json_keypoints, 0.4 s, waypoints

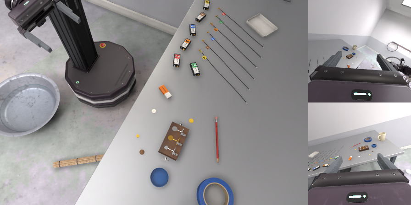R 265 -394 272, 94 -15 -29, -19 -98 -11, 110. L 463 37 418, 37 -92 -7, -86 -37 34, 110. Camera 642 -696 709, -11 42 -90, 93 37 6
{"right": {"points": [151.5, -375.3, 306.6, 277.2, -330.2, 278.6, 252.4, -457.1, 264.6]}, "left": {"points": [417.9, 148.1, 426.3, 406.7, 12.7, 440.0, 518.8, 61.4, 395.7]}}

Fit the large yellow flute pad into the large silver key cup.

{"right": {"points": [164.7, -374.8, 302.0, 286.2, -349.2, 270.2, 268.9, -437.0, 260.7]}, "left": {"points": [418.5, 148.0, 426.7, 407.3, 12.6, 440.3, 519.4, 61.3, 396.0]}}
